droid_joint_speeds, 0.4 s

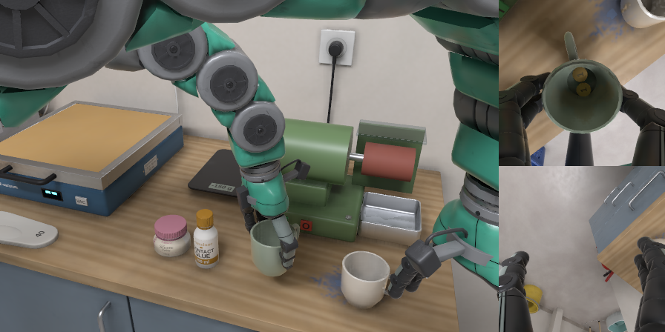R joints 27 5 5 20 -10 28 -95, 468 -489 203, 0 0 -100, 39 92 0, 126, tips 0 -75 146, 12 74 147, -12 74 147. L joints -25 11 -12 18 18 22 104, 555 -186 97, 16 -5 -99, -35 -94 -1, 65, tips 0 43 145, 12 -40 147, -12 -40 147. Camera 111 -533 550, 65 59 -48, 67 -74 0

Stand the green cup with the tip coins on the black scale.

[0.00, 0.00, 0.00, 0.00, 0.00, 0.00, 0.00, 0.00, 0.000, 0.000, 0.000, 0.000, 0.000, 0.000, 0.000, 0.000, 0.000, 0.03, -0.01, 0.01, -0.01, -0.02, 0.03, -0.03, 0.60, 0.000, 0.000, 0.000, 0.000, 0.000, 0.000, 0.000, 0.000, 0.000]
